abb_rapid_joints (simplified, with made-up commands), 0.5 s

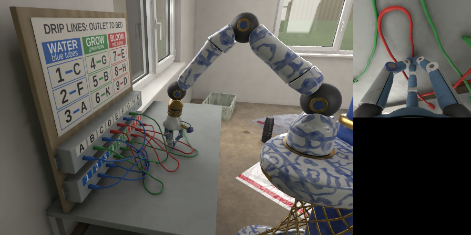R joints 45 46 19 99 -30 34 -15, 493 -275 21, 7 -10 -99, 99 12 6, 0, tips 0 -5 148, 6 4 149, -5 4 149. Torso joints 512. Base. Camera 632 582 529, -17 -90 -40, -98 18 0
MoveAbsJ [44.9,46.1,18.8,98.7,-29.9,33.8,-14.6], v10, fine, tool0;
g_MoveTo 0.0;
Set_thumb [0.0,-5.0,147.6];
Set_index [5.9,3.7,148.7];
Set_middle [-4.7,4.2,148.9];
Set_torso [512.4];
Set_base [0.0,0.0,0.0];

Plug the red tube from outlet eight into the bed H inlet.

MoveAbsJ [40.2,45.2,12.4,98.5,-25.5,34.2,1.2], v60, fine, tool0;
g_MoveTo 26.2;
Set_thumb [0.0,15.5,135.2];
Set_index [-20.1,-12.1,128.9];
Set_middle [21.3,-11.9,127.9];
Set_base [0.1,0.0,0.0];
